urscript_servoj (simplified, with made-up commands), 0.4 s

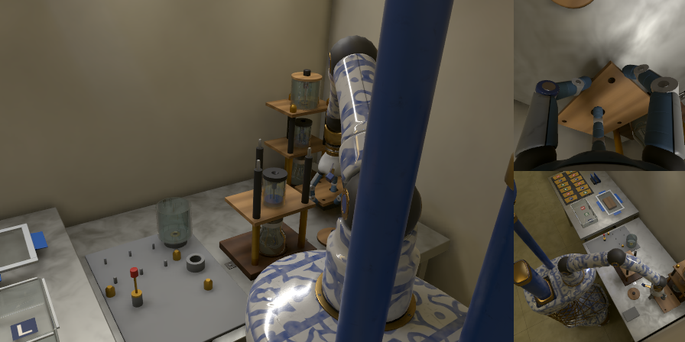R joints 33 58 -8 77 9 43 -54, 511 -351 53, 3 -3 -100, 98 19 2, 62, tips 0 -22 144, 43 20 146, -43 22 146. Torso joints 579. Base. Camera -299 462 676, 75 -51 -43, -55 -84 3
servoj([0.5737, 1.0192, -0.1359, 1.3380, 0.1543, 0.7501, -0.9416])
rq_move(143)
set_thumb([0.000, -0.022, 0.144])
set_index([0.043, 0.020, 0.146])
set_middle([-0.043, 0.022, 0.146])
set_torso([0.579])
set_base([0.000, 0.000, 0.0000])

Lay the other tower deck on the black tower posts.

servoj([0.5366, 0.8092, -0.1522, 1.4465, 0.1309, 0.8499, -0.9125])
rq_move(170)
set_thumb([0.000, -0.010, 0.138])
set_index([0.012, 0.007, 0.137])
set_middle([-0.012, 0.008, 0.138])
